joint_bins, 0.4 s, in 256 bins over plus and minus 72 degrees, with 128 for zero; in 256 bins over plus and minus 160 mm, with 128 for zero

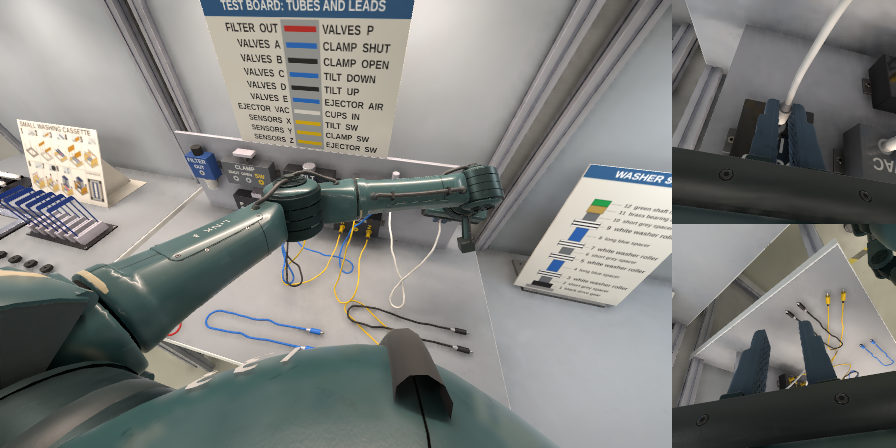R joints 120 118 -101 122 106 -97 -52, 261 -436 281, 19 34 -92, -88 47 -1, 28. L joints 76 -11 -82 61 40 -81 73, 577 -128 198, 56 -1 -83, 0 100 -1, 11. Torso joints 500. Base. Head 15 45. Camera 108 21 591, 68 18 -71, 26 -97 0

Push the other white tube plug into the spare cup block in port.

128 127 127 128 128 128 128 66 128 126 129 119 129 133 122 1 128 128 128 128 128 128
